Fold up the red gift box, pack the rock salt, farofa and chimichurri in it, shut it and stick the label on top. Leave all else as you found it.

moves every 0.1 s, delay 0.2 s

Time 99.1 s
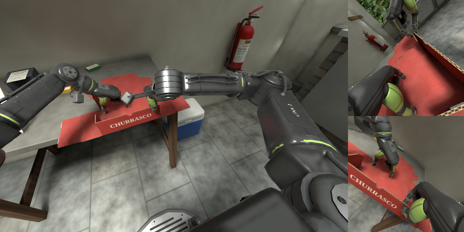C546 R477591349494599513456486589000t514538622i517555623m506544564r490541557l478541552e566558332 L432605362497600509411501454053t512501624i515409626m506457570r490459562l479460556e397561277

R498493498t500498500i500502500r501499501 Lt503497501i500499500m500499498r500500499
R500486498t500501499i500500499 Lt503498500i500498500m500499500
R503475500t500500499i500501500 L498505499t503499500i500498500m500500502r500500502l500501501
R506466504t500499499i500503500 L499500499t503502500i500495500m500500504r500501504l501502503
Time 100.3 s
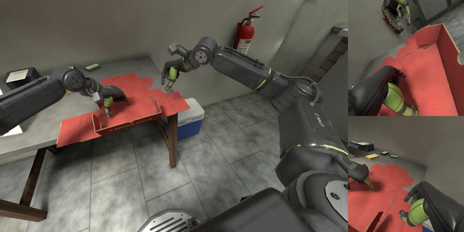C546 R490583381455588485454492588013t515527624i515566626m507543573r490540565l478539559e584563325 L437603358494600503448500415056t515501625i515404626m506456574r491460566l479461559e390553271

R498524544493498515500t501506499i501493498m499500500 L509498495499475498500t500503499i500499499
R497520534494499512500t500500501i500499501m500500501 L508497497500479498500e506490504
R496517527495499510500t501508498i501491498m500500499 L507497498500481498500t500502500
R497516525495498509500t499500501i499501501m500500501 L506498497500483498500
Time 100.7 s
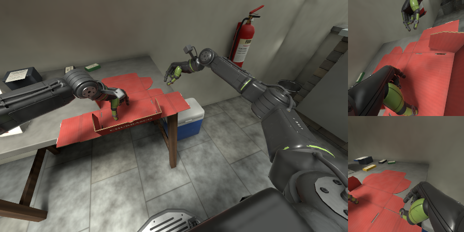C546 R489591400437572473453492588004t515532624i516560625m506543574r490540566l478539559e571571328 L442602356497600501482500402058t515503624i515404625m506456575r491460566l479461559e392548271

R497514520496499507500t500505499i500495499m500500499r500500499l501500499 L508499497500480498500t500501500i500498500
R496513511498500505500t499497501i499504501m500500501r500500501l500500501 L510500498500475498500t500501500
R497511505499500502500r500500501l500500501 L509501498502479499500
R498509500 L506504497505488500500
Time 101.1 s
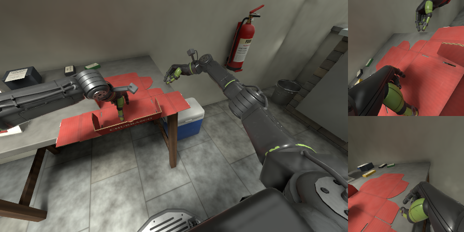C546 R488596409430564468452492588000t515535623i516557625m506543574r490540565l479539559e558572331 L445601356499600500509500400060t515504624i515402625m506456575r491460566l479461559e395546274

R497507497500500500500 L502504495509495501500
R498507497i500501500 L500500495512499503500e493501495
R498506497 L500497495514501504500e495500496
R498507497 L501498495515501504500
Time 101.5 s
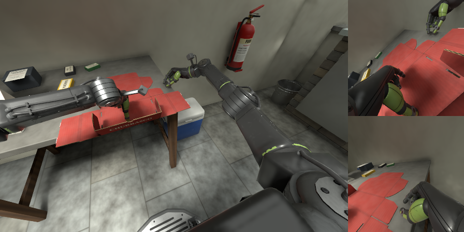C546 R487601410429562467452491587005t515532624i515561625m506543575r490540566l478539560e552573332 L447603355497599513525513404062t515505624i515401625m506456575r491460566l479461559e396547275

R499506498 L501500496511501503500
R499501499
L499501499
L499502499500500500500t500498500
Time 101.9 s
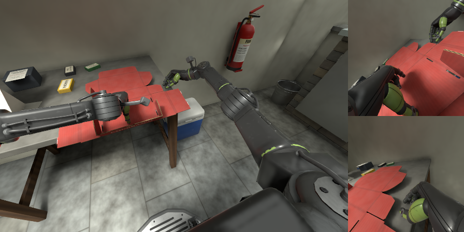C546 R487602410429562468452491588005t516532624i516561625m506543575r490540566l478539560e551574332 L447601355493596528523528407062t515506624i515401625m506456575r491460566l479461559e394548274

Lt500498501
R494500495500501500500
R486500488501503500500t498499500 Lt501497501
R483500485501504499500 L499502500497500499500
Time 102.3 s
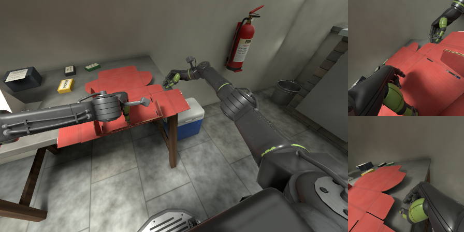C546 R486603409429562468453491588004t516533624i516561625m506543575r490540566l478539560e552575332 L447601355493596528523528407062t515506624i515401625m506456575r491460566l479461559e394548274

R484500485500504500500e519508494 L498504501491500498500
R488500489500503500500t498498501 L498506504487500497500
R493500493 L498507505485499496500t500498500
R496499496 L498507503486499497500t500498500
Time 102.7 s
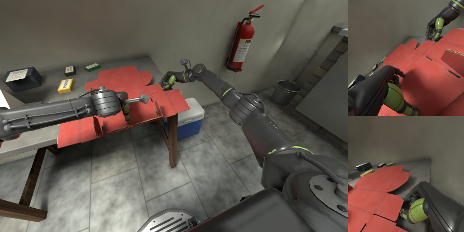C546 R480603405427563472457491590005t515532624i516561625m506543575r490540566l478539560e559579330 L447603355495598519524519405061t515505625i515401625m506456575r491460566l479461559e395547275

R496498497 L498508501490500498500
R496494496t499497500 L499508500494500498500
R495490495t500496500i500501500 L499508499497500499500
R492483494502501497500t500496500i499502500 L499508498
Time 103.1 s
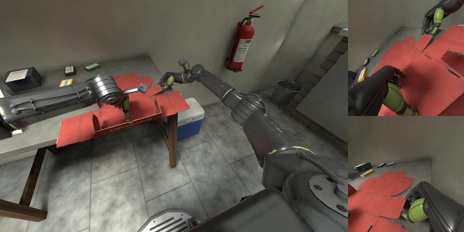C546 R478602403428563472458492590005t514532624i516561625m506543575r490540566l478539560e561579329 L447605356500600500525500403062t514506624i515401625m506456575r491460566l479461559e399547278

R488478492504501492500t501498500 Lt501497501i500501501
R483476490506499488500t501499500i500503500
R477479490507498485500
R472484490508496484500i500502500 Li501500500
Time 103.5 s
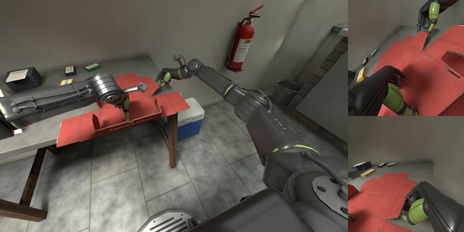C546 R475596401432569475458491590010t514529624i515564625m506543575r490540566l478539560e563575330 L447605357501600500525500403061t514505624i514402626m506456575r491460566l479461559e399547278

R471490490508495483500 Lm500500499
R470497490508495483500 Lt501492501i501505501m500500498r499500499l500500499
R470503490507495483500e468480504 Lt501487502i501511502m500500497r500500497l500500497
R472509490507494483500 Lm500500497r500500497
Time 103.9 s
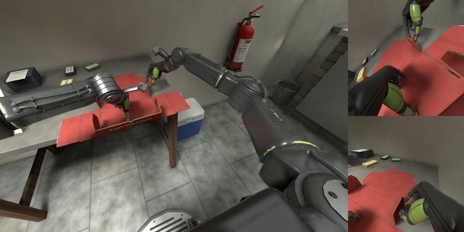C546 R463591397456588482450493586010t515529624i515565625m506543575r490540566l478539560e552564334 L447605357501600500525500403061t515505624i515402626m506456574r490460565l479461559e399547278

R475513490507494483500 Lt501488502i501510502m500500497r500500497l501500497
R480518491507495486500 Lt500490501i500508501m500500497r500500497l501499498
R485520493505496490500 Lm500500497r500500497l501499498
R492518495503498494500 Lm500500497r500500497l500500498
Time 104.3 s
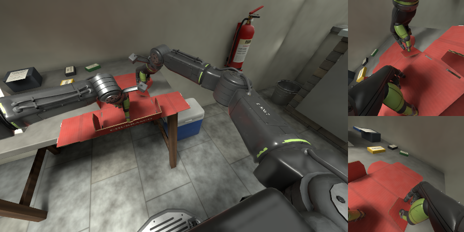C546 R454597393477597488442497582010t515529624i515566625m506543575r490540566l478539560e542559334 L447605357501600500525500403059t515503625i515403626m506456570r490460562l479460556e399547278

R497511498i499499500 Lt500492501m500500497r500500497l500500498
R499509498 Lt501494501i501505501m500500497r500499498l500500498
Lt501496501i501503501l500499499
R501500499 Lt501498501i501502501m500500501r499498501l500500501
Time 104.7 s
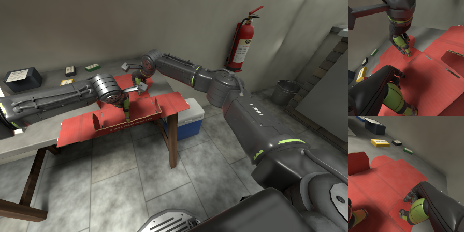C546 R451601393484598492440497580010t515529624i515565625m506543575r490540566l478539560e536560334 L447605357501600500525500403058t514503625i514403626m506456566r491460558l479460553e399547278

R504487501 Lt500499500i500501500m500500502r499499502l500500502
R510471503i500499500 Li500501500m500500503r500500503l500501502
R515460503500500500500 Lt500493501i500505501
R519460502500499500500 Lm500500499r500499499l500500499
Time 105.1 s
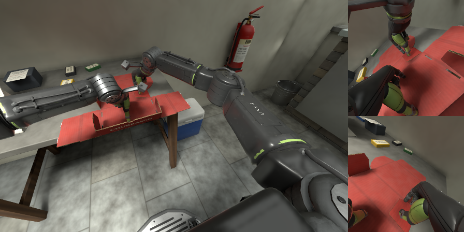C546 R454595393485598491440498580011t515529624i515565626m506543575r490540566l478539560e537557334 L447605357501600500525500403059t515504625i515404626m506456567r490459560l478460554e399547278

R522464503501498500500t500499500i500501500e516483501 Lt501495501i501503501
R517476503505491498500t500498500e513489500 Lt501496500i501502500r500500499
R507490504511481496500t500499500e507497499 Lt501494501i501505501e501502501
R501499505515475496500t500497500i500503500 Lt501493501m500500499r500500499l501499499
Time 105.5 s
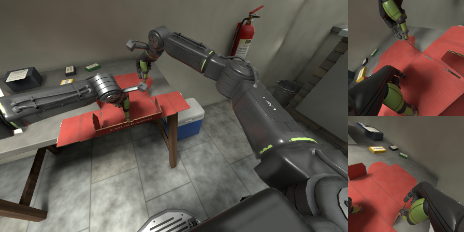C546 R462580394486599494435496576012t515528624i515566626m506543575r490540566l478539560e543550335 L447604357501600500525500403058t515503625i515404626m506456567r490458559l478460554e399547278

R500502505516474496500t500499500i500501500 Lt500495501i500504501
R500503504516474496500t501496500i500504500 Lt500497501i500502500l501500500
R500503504516474495500t501499500i500501500 Li500501500m500500502r500500501l500501501
R500503504516474495500t500496500i500504500 Lr500501502l500501502
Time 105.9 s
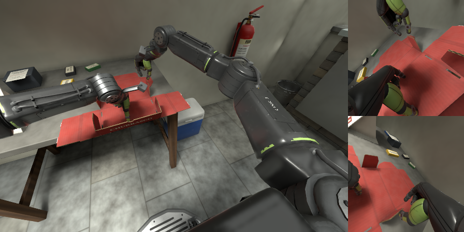C546 R462581397491599510414487549014t514526624i515567626m506543575r490540566l478539560e544552335 L447604357501600500525500403058t515503625i515404626m506456566r490458558l479459553e399546278

R500503504516473496500t500499500i500501500 Lt501496500i501502500
R501503505516473496500t500495500i500505500 Lt501495501i501504501
R501503505517473495500 Lt501494501m500500499r500499499l500499499
R501502503512481496500t500497500 Lt500496501i500503501
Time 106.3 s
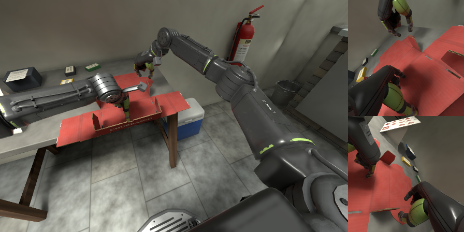C546 R462582400489594532401487503020t515522624i515571626m506543575r490540566l478539560e542556335 L447604357501600500525500403058t515503625i515404626m506456568r490459560l479460555e399546278

R500501501506491498500 Li500502500
Lt500495501i500504501
Lt500493501i500506501m500500499
Rt500502500i500498500 Li501505501r499500499l500500499
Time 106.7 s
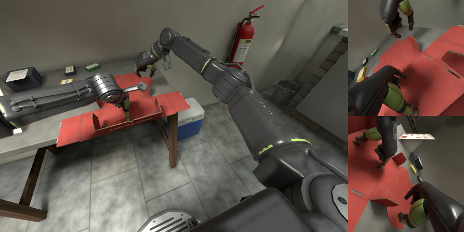C546 R462583402486590541402491484024t515520624i515574626m506543575r490540566l478539560e541557334 L447604357501600500525500403058t514503625i514404626m506456567r490458559l478459554e399546278

R500502499t500505499i500495499m500500499r500500499 L499505498t501495501i501504501l501500500
R500508499t501512498i501488498m500500497r500500498l501500498 L499500498t501499500i501500500m500500504r500500502l500500502
R500513499t500505499i500495499m500500499r500500499l500500499 L502497501500501498500t500504499i500495499m500500506r500502506l501503504
R500514498t501515497i502485497m500500498r500500498l500500498 L506495505501503493500t500507499i500494499m500500506l501502504
R500513497500499500500t500497501i500502501m500500502r500500501l500500501 L510495509502504489500i500494498m500500505r500501504l501501503
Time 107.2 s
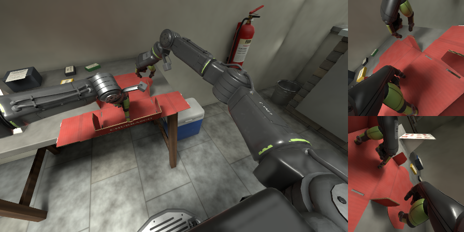C546 R463586401486590541402492484012t515527623i516566624m507543573r490540565l479539559e542558334 L447604356501600499525499403057t515502625i515404626m506456568r490458560l478459554e399546277

R500513497t501507499i501492498m500501500r500500499l501500500 L513496512503505485500i500498500r500500502
R500511498t499497502i498503502m500500502r500500502l500500501e499505500 L513501511503505486500l500500502
R500508499t500499501i499501501r500500501e500501500 L509505508503504490500r500500501
R500504499t500508498i501493498m500500499r500500499l500500499 L505508505502502494500
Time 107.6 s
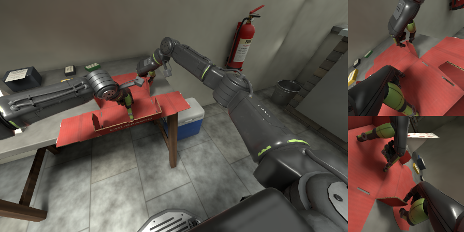C546 R463592401485590540402491483004t516533623i517560624m507544573r490540565l479539559e543562334 L452603361518598502518498402066t515509624i515399625m506456574r490460565l479461558e398551277

Rt499503501i500497501m500500501r500500501l500500501 L502512501
Rt500509498i501492498m499500500r500500499l501500500 L500511499e501504501
R500502499t502519493i503482492m500500498r500500498l501500498 Lt501498501
Rt504528487i506473486m500500497r500500497 L501511498t500497501
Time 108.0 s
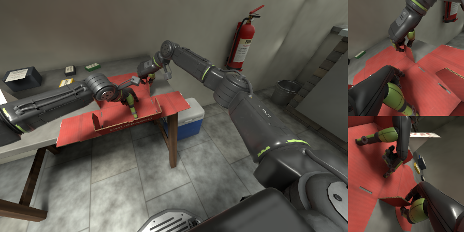C546 R463593401485590541402491483000t515536623i516557624m507543573r490540565l478539559e543561334 L455605364526596504515500401068t515510624i515398625m506456574r490460566l479461560e398554277

Rt502519493i503484493m500500497r500500497l501500497
Rt504524489i504479490m500500497r500500497l501500498 Lt500496501
Rt505527486i505476486m500500497r500500497l500500498
R501501500i505474485m500500497r500500497l500500498 Lt500495501
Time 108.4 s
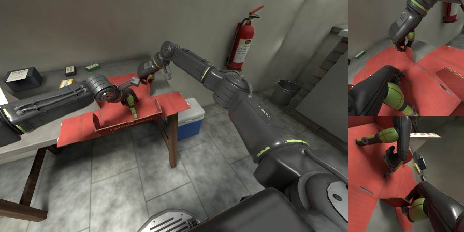C546 R462594401485590540402491483000t514541622i517553623m506544570r490540562l479539556e542562335 L454605364526596504515500401068t515510624i515398625m506456574r490460566l479461560e398554278

R501500499t505528485i506472484m500500497l500500498
R503496495m500500497r500501497l500501498 Lt500494502i501500500
R505489488500501500500
R507486482t506528485m500501497l500501498 Lt500493502i501501500
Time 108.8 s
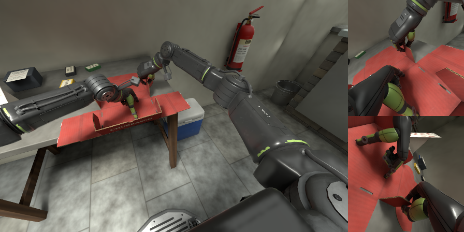C546 R462594401485590541402491483000t514541622i517553623m506544566r490540559l479540554e544562334 L454605364526596504515500401069t515511623i515398625m506456574r490460566l479461560e398554278

R506488477500501500500 L501511498i501502500
R506490475499502500500t507528485r499501499l500501499 Lt500492502i500503501
R505493473t508529485i507471483 Lt500491502i500504501
R505499473499501500500 Lt500490503i500505502
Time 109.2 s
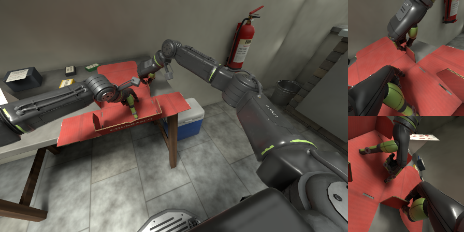C546 R465589393486590542401491485000t513542622i517553624m506545563r490541557l478541551e553561334 L455605364526596505515501401069t515512623i516399625m506456574r490460566l479461560e398554277

R505504473499501500500t509528486i507470482r500502499 Lt501489503i500507502
R505509474499501499500 Li500508502
R504514475499501499500 Lt501488503
R505518477498501499500e516505496
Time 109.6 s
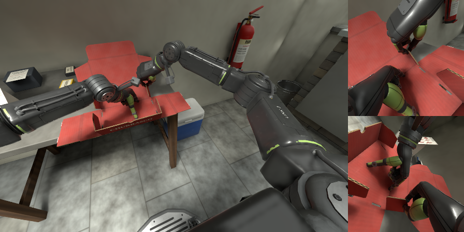C546 R467588384486590542401490488000t512544621i516554624m506545563r490543556l478541551e562562333 L454605364526596505515501401068t515511623i516400625m506456574r490460566l479461560e398554278

R507522479t509525487i507468481e515505496 Lt501487503
R506520486498501498500 Li500509501
Lt500487503i499509502
R500511499 Li499510502
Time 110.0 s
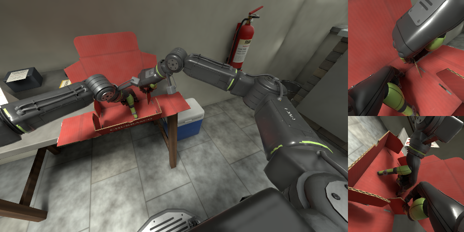C546 R469592375486590542401490489000t514543622i516554625m506545563r490543556l478541551e568563332 L454605364526596504515500401068t515511624i516400625m506456574r490460566l479461560e398554278

Lt501486503i500511502
Li500512502
Lt501485503
R500509500 Li500513502
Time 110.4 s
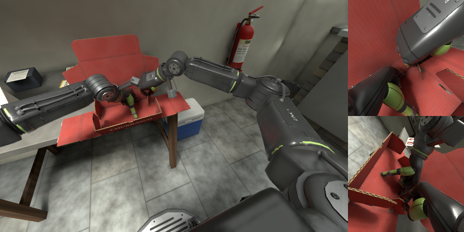C546 R469592375487589543401490490000t514543622i516554625m506545563r490543556l478541551e568563332 L454605364526596504515500401067t515510624i515400625m506456574r490460566l479461560e398554278

R499506501 Lt501484504
R498504502 L500508498t501487503i500511502
R498502503 L501501497t500485503i499513502
R499502503 L499492495t500491502i499509502
L497483492t500493502i499509502
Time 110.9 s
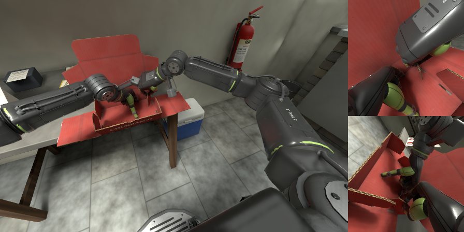C546 R469592375487590542401491490000t514543622i516554625m506545563r490543556l478541551e567562332 L454605364526596504515500401062t516506625i516402626m506456574r490460566l479461560e398554278

R500504500 L492474489500499500500t500505499i500496500
L486469486500498500500t499508498i500491498
L483468484501498500500t499506499i500494499e485481485
L483469484501498500500t500494501i501507501m500500498r500500498l500499498
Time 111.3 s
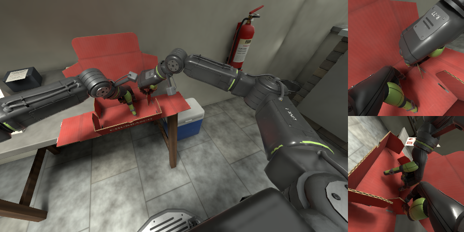C546 R469591375487590542401491490000t514543622i516554625m506545563r490543556l478541551e566562332 L453598361526597503516499401050t516499627i515410628m506456574r490460566l479461560e395551275

L483471484500498500500t500499499i500497498m500500499r501500500l500499500
L483472484500498500500m500500501r500500501
L483476483500497499500t500502498i500496498m500500501r500500501
Rt508525487i507467480 L482484482500496499500t500501500
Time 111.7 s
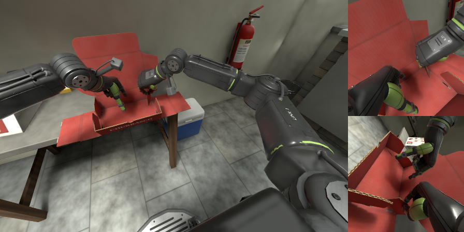C546 R469591375487590542401491490000t514543622i516554625m506545563r490543556l478541551e567562332 L446585354526597505519500402052t515500626i515410627m506456573r490460565l478461558e389544268

L481491482500496498500t500488501i500513501m500500498r500500498l501500499
L481497481501495498500t500495500i500505500m500501500r499500500l501501500
L480500479501495497500t500499499i500503499m500500501r500500501e484501476
L480501479501495497500t500500499i500500499m500500501r500500501l500500501e484501474
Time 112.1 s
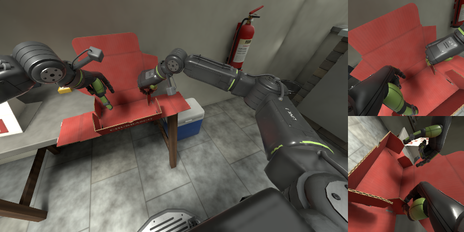C546 R469591375487590542401491490000t515543622i517554625m506545563r490543556l478541551e567562332 L438578347527596507525500403052t515500625i515408626m506456574r490460566l479460559e382541260

L481501479501495497500t500497500i500502500
L481501480501495497500t500497500i500503500
L481501480500495497500t500489500i501513500m500500498r500500498l500500499
L481501479500495497500t500496500i500504500m500499500r500500499l500500499
